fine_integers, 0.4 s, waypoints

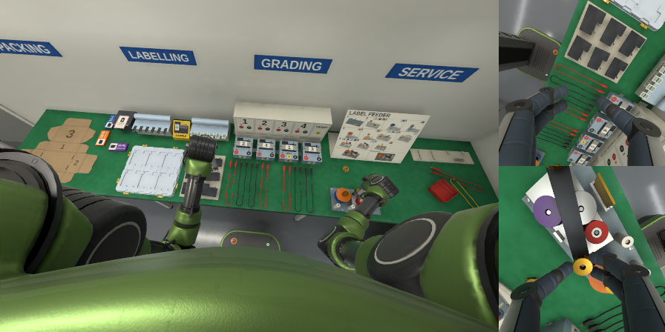R 433 -537 94, 0 0 -100, -87 50 0, 21, tips 0 -20 145, 12 18 147, -12 18 147. L 423 199 310, 0 0 -100, 93 37 0, 38, tips 0 28 145, 12 -27 147, -12 -27 147. Base. Camera 93 4 1010, 42 4 -91, 10 -100 0
43294,-53739,9394,15728,-27185,-47,2066,0,-1981,14517,1151,1806,14679,-1152,1785,14677,42278,19924,31047,17627,26001,-1,3820,0,2820,14523,1151,-2692,14680,-1152,-2728,14696,0,0,0

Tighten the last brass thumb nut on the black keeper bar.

43267,-53608,9726,25586,-18215,-28,2942,0,-2381,14517,1151,2209,14689,-1151,2185,14677,42289,19935,31038,17624,25998,1,3833,0,2830,14521,1151,-2667,14673,-1151,-2739,14690,4,3,0
